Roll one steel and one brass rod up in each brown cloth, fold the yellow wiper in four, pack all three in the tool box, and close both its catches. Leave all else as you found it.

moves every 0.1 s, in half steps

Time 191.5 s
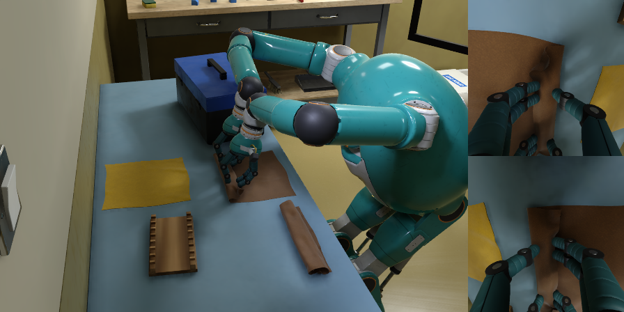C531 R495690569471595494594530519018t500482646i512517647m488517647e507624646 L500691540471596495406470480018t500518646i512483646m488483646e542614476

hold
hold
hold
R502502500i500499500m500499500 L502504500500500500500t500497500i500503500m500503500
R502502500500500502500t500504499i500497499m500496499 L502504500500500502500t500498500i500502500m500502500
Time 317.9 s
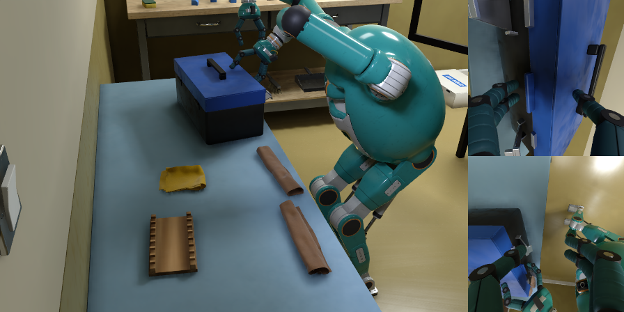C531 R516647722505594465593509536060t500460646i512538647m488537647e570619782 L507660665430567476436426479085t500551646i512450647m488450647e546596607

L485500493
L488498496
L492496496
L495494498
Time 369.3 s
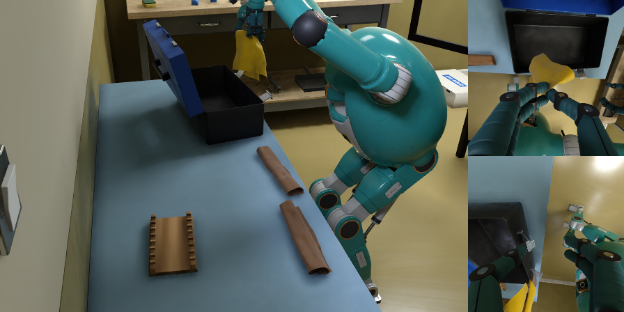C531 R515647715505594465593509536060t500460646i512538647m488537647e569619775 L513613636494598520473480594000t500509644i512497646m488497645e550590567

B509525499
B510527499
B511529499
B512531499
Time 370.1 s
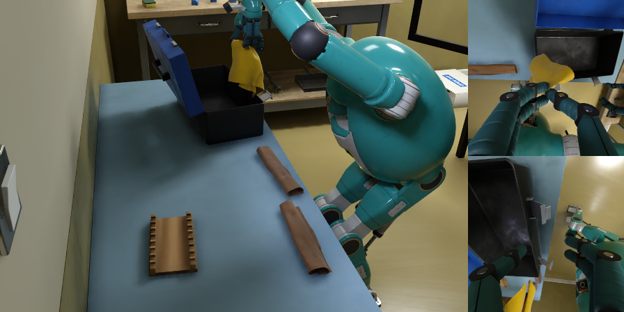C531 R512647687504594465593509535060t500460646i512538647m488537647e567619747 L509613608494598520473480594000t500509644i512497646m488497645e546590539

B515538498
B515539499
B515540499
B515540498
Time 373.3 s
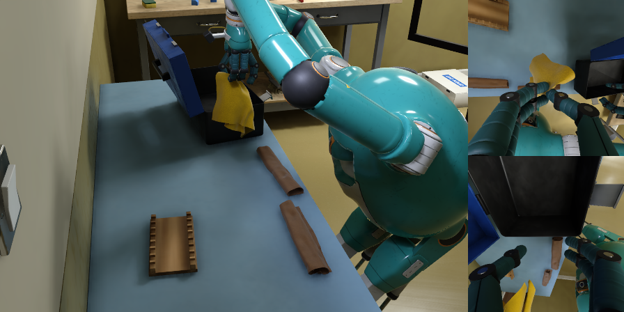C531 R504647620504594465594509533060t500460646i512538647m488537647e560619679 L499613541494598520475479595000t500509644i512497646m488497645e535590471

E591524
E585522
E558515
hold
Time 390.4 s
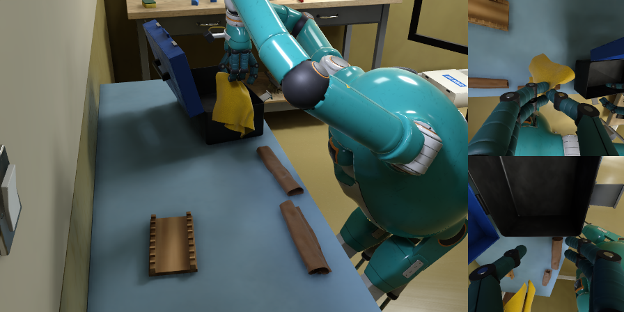C531 R504647620504594465594509533060t500460646i512538647m488537647e560619679 L499613541494598520475479595000t500509644i512497646m488497645e535590471

E516477
E529457
E534450
E525462
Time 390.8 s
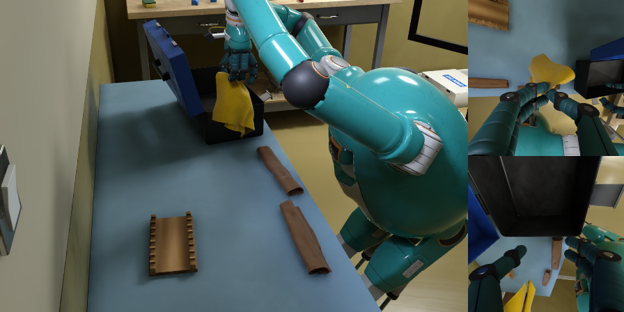C531 R504647620504594465594509533060t500460646i512538647m488537647e560619679 L499613541494598520475479595000t500509644i512497646m488497645e535590471

hold
hold
hold
hold
hold
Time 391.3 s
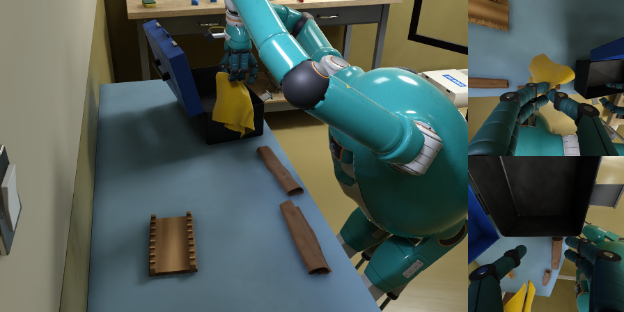C531 R504647620504594465594509533060t500460646i512538647m488537647e560619679 L499613541494598520475479595000t500509644i512497646m488497645e535590471

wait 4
Rt500501500i500499500m500499500
R499500494498500500500t500509500i500495500m500495500 L500500498500502500500
R499498487496500499500t500510500 L501502496500504500500
R500496480495502497500t500505500i500495500m500495500 L502502492500506500500
R500496471491502496500t500504500i500495500m500494500 L503502488500510500500
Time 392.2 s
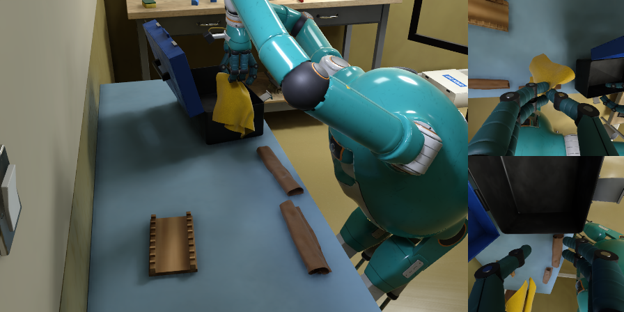C531 R504646618504593463594509533048t500469646i512534647m488533647e559619679 L500613540495598520478479595000t500509644i512497646m488497645e535591470

R498496461487502495500i500495500 L503504484500514500500
R498494452485504495500t500505499i500497499m500497499 L502506482500516500500
R498492444483504494500t500513497i500491498m500491498 L503506478500518500500
R497492438481504492500t500501500i500498500m500499500 L505506477500518500500
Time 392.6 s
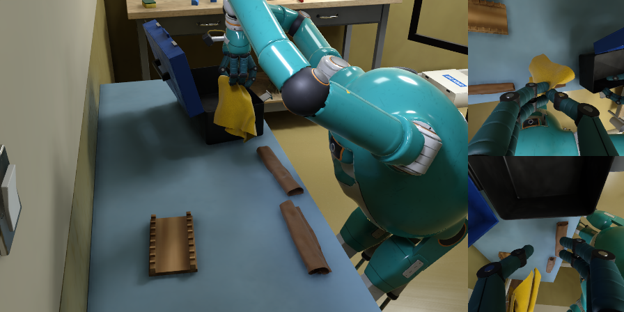C531 R504645608507588453595508530037t500474645i512528646m488527646e556618678 L500614536497598520489479597000t500509644i512497646m488497645e534593467

R498492434481504492500t500497501 L505506477500520498500
R498490434479504493500 L503506476500522498500
R498490436479504493500 L503506476500522500500e507502479
R498492436479504493500 L505506477500520500500e513494478
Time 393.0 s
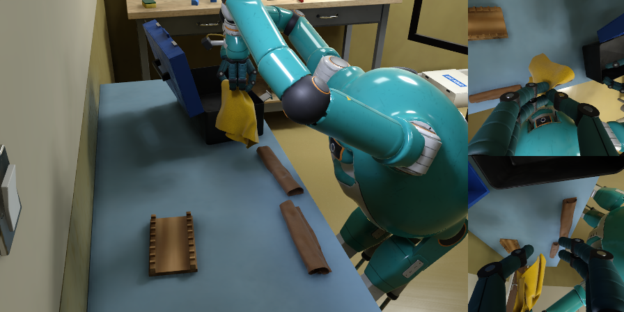C531 R504643593511580440596507526039t500472646i512527647m488527647e551616676 L501616531501598521504479598000t500509644i512497646m488497645e535595463

R496494434479506493500 L506506475500520500500e511498478
R492498435479508493500 L506508475500522500500
R489500436479508493500 L505506477500522500500
R490502434479508495500 L505506477498520500500e505502485
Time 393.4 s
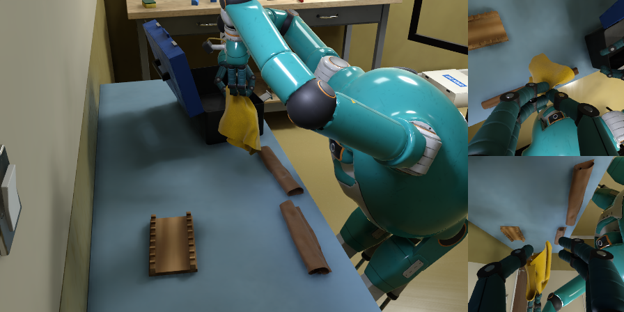C531 R502642579511569429598505520039t500471646i512527647m488528647e546615674 L503617526504598521519479596000t500509644i512497646m488497645e536596458

R488500434478510497500 L505506477500520500500e512494482
R487502436478510497500 L505506479500522500500e510498484
R489502436479510495500 L504508480500522500500e503506488
R487502436480510496500 L504508482500520498500e501508488
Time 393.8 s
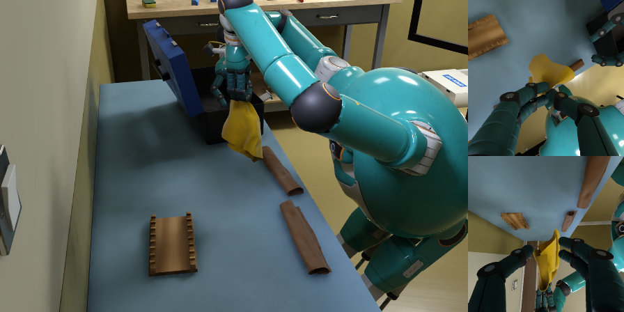C531 R500642566508558419599505513039t500471646i512527647m488528647e540615671 L504618522507598520532479592000t500509644i512497646m488497645e538595455

R489502436480510496500 L503508484500520498500e506500489
R490502441480510496500 L503508484500520500500e510492490
R491502447482508496500 L505508487500516502500
R492500451484508499500 L505506489500514500500
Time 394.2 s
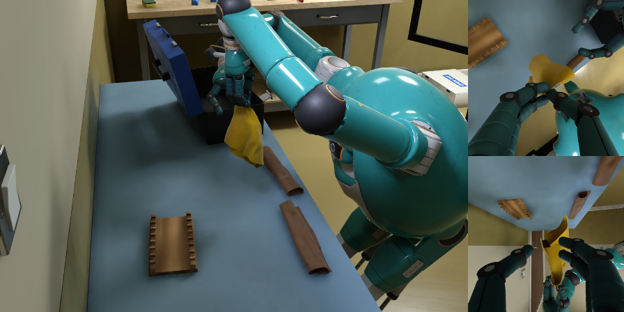C531 R497642551504545411600502505039t500471646i512527647m488528647e533615667 L505620518510598519546479586000t500509644i512497646m488497645e539595453

R493502458486506499500 L503506488500514500500
R494502464488506497500 L502504490500512500500
R494502470490504498500 L502504492500510500500
R497500477492504498500 L501504494498508500500
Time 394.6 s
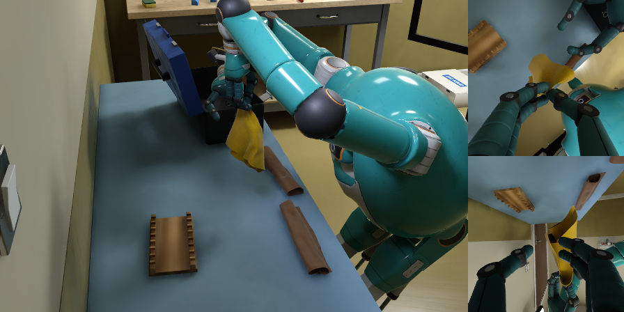C531 R496642543501537407600501501039t500471646i512527647m488528647e528615664 L505621516511598518554479581000t500509644i512497646m488497645e539597451

R498500483 L501502496
R498500489496502499500 L500502498500502500500
hold
R500500498
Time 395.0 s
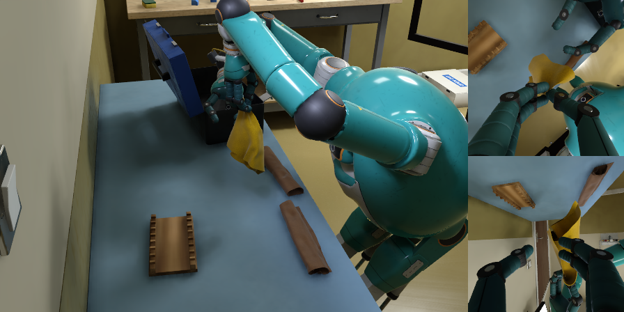C531 R495642540499534406600500499039t500471646i512527647m488528647e526616663 L505622515512598517556479580000t500509644i512497646m488497645e539597451

hold
R500500500
hold
hold
L500498500500502500500
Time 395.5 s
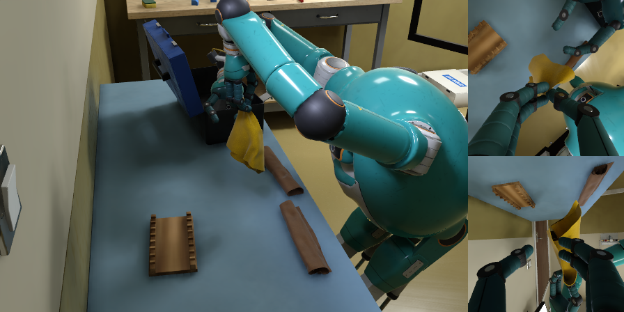C531 R495642540499534406600500499039t500471646i512527647m488528647e526616663 L505622515512598517556479580000t500509644i512497646m488497645e539597451

hold
hold
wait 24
R500502498t500503500i500497500m500497500e496510499
R501504494t500505500i500495500m500495500e492514498
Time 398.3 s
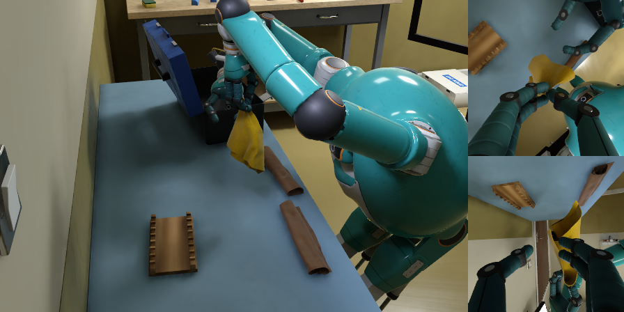C531 R495642540499534406600500499039t500472646i512527647m488527647e526617663 L505621515512598517557479580000t500509644i512497646m488497645e539597451

R501508488t500505500i500495500m500495500
R501508484t500505500i500495500m500495500
R502510480t500501500i500499500m500499500
R502510480t500508497i500494498m500494498
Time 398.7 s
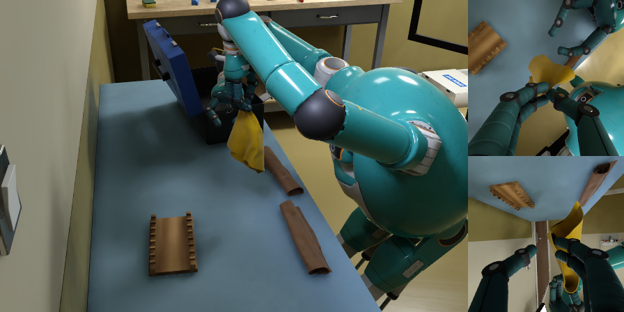C531 R496644537499534406600500499027t500477646i512522647m488522647e523618661 L505621515512598517557479580000t500509644i512497646m488497645e539597451

R503512478t500502500i500497500m500497500e482508488
R503512478t500509497i500493498m500493498e481510486
R503512478t500516494i500488496m500487496
R501510478t500498501i500501501m500501501
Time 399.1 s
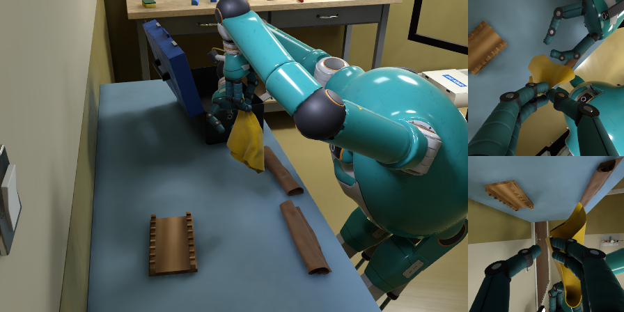C531 R496646532500534406600500499011t500487643i512515645m488515645e519619658 L505621515512598517557479580000t500509644i512497646m488497645e539597451

R501510476
R501508476
R501508478
R500508480m500501500
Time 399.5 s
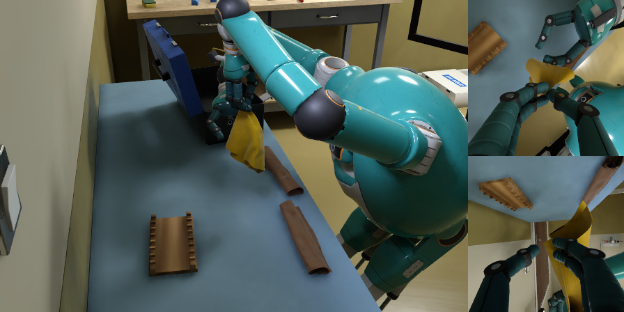C531 R496648528500534406600500500021t500481645i512518647m488518647e515619654 L505621515512598517557479580000t500509644i512497646m488497645e539597451

R500506484
R499504487
R500504490
hold
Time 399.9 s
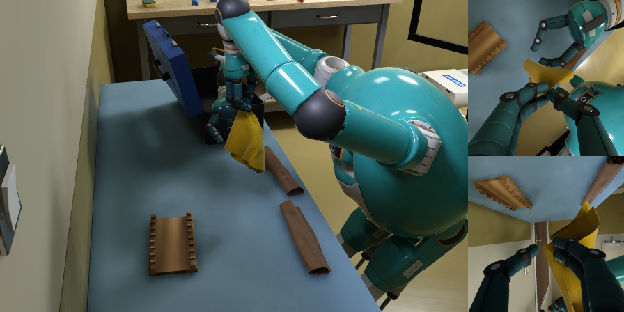C531 R496649524500534406600500499022t500480645i512519647m488519647e513618651 L505621515512598517557479580000t500509644i512497646m488497645e539597451

R500502498
hold
hold
hold
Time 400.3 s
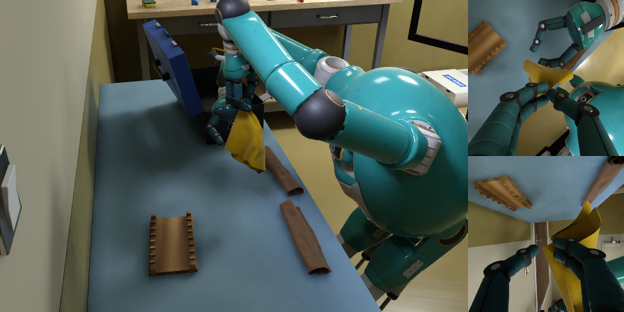C531 R496650524499534406600500499022t500480645i512519647m488519647e513618651 L505621515512598517557479580000t500509644i512497646m488497645e539597451

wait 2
Ri500501500m500501500
R499498504t500496500i500504500m500504500
R500498510
R498500520
R498500526
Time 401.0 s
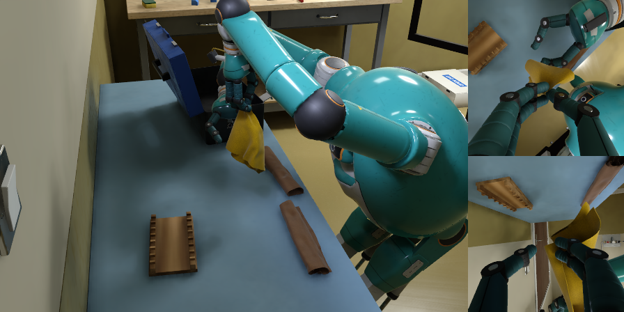C531 R496649526499534406600500499029t500476645i512522647m488522647e514619653 L505621515512598517557479580000t500509644i512497646m488497645e539597451

R498500526
R499502524
R499508522
R500516520
